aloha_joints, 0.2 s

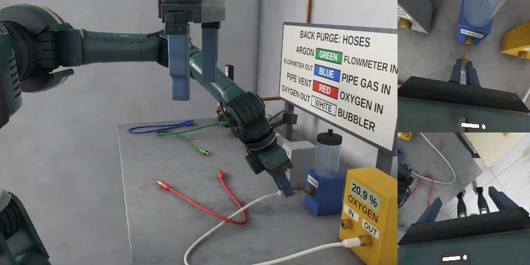R joints 118 8 -96 68 -63 98 -119, 483 -2 1201, 0 0 -100, 0 -100 0, 110. L joints 88 46 -109 88 -121 65 85, 585 316 913, 41 24 -88, 52 -85 0, 12. Torso joints 436. Base. Camera 630 -464 1288, -28 91 -31, 95 30 0
[1.542, 0.807, -1.895, 1.536, -2.104, 1.128, 1.486, 0.11, 2.067, 0.137, -1.677, 1.192, -1.101, 1.719, -2.078, 1.00, 0.436, 0.000, 0.000, 0.000]

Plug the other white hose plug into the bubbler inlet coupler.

[1.536, 0.805, -1.893, 1.523, -2.100, 1.121, 1.478, 0.00, 2.066, 0.137, -1.677, 1.192, -1.101, 1.719, -2.078, 1.00, 0.436, 0.000, 0.000, 0.000]
